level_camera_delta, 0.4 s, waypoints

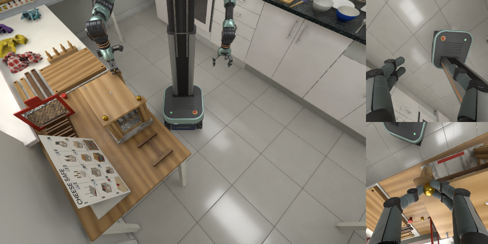R -390 695 756, 1 100 0, 37 -1 -93, 13, tips 0 -14 145, 12 14 146, -12 17 146. L 264 905 1020, 0 100 0, -100 0 0, 90, tips 0 54 145, 12 -53 147, -12 -53 147. Base. Camera 1734, -2 86 51, 100 2 0

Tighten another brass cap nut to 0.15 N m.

R498499500501487501505t500497500i500503500m500503500 L500500500500500500501t500500501i500500500m500500500 B500500500
